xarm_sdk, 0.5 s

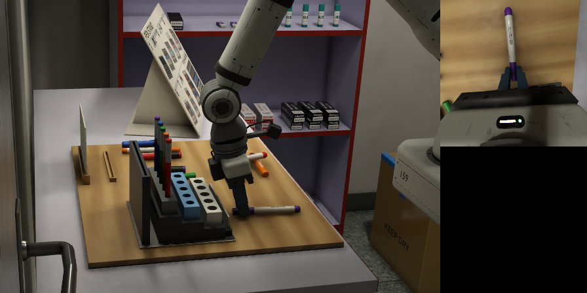R 475 -103 27, -24 2 -97, 8 100 0, 13. Base. Camera 865 1089 630, -26 -90 -36, -97 26 4
arm.set_servo_cartesian([474.8, -102.9, 27.1, -179.8, -13.9, 175.4])
arm.set_gripper_position(97)
base.move(0.0, 0.0, 0.0)

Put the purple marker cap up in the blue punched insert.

arm.set_servo_cartesian([487.6, -108.5, 77.1, -177.1, 2.4, 177.2])
arm.set_gripper_position(0)
base.move(-0.1, 0.0, 0.0)
